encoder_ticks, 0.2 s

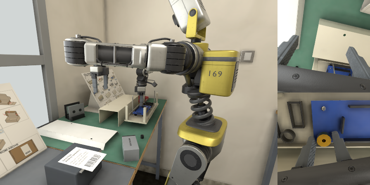R joints 90 27 -107 110 -96 74 -128, 373 -67 78, 0 0 -100, -54 84 0, 32. L joints 93 41 -87 96 -87 95 74, 469 180 203, 0 0 -100, 34 -94 0, 92. Torso joints 466. Base. Camera -167 676 368, 59 -78 -23, -79 -61 2
3076,2355,834,3305,958,2896,587,32,3112,2517,1060,3135,1061,3128,2895,92,466,0,0,2048

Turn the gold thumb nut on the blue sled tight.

3082,2354,826,3305,961,2888,525,16,3111,2516,1060,3135,1060,3128,2896,92,466,0,0,2048
